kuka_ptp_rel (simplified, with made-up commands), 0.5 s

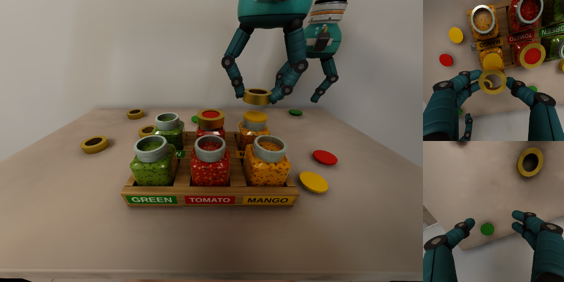R joints 97 51 -91 68 103 -77 -33, 578 -232 79, 1 0 -100, 37 93 0, 65, tips 0 -42 145, 12 40 146, -12 40 146. L joints 112 22 -90 76 -72 78 150, 448 -81 125, 0 0 -100, 25 97 0, 39, tips 0 28 144, 12 -27 146, -12 -28 146. Torso joints 481. Base. Head 0 35. Camera 196 0 194, 82 0 -57, 0 -100 0

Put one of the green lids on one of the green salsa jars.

R: PTP_REL {A1 -4.18, A2 -6.26, A3 1.75, A4 -19.88, A5 0.54, A6 -0.40, A7 -14.10}
R: GRIP(65.3)
L: PTP_REL {A1 -0.07, A2 -0.17, A3 -0.22, A4 0.29, A5 -0.16, A6 -0.51, A7 1.84}
L: GRIP(24.5)
